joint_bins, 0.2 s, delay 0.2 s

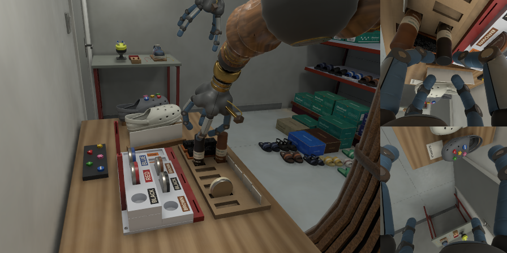R joints 83 90 -71 127 79 -96 83, 591 -475 415, 37 -17 -91, 67 -63 39, 195, tips 0 -110 179, 109 0 179, 0 109 179, -109 0 179. L joints 28 92 -110 120 62 -55 6, 584 -70 151, 25 -32 -91, 15 94 -29, 53, tips 0 36 178, 36 0 179, 0 -36 179, -36 0 179. Torso joints 368. Camera 646 774 531, -3 -91 -40, -100 2 3

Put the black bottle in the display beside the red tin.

128 128 128 128 128 128 128 255 128 128 128 128 128 128 128 128 128 128 128 128 127 123 125 126 122 129 129 69 128 128 128 128 128 128 128 128 128 128 128 128 128
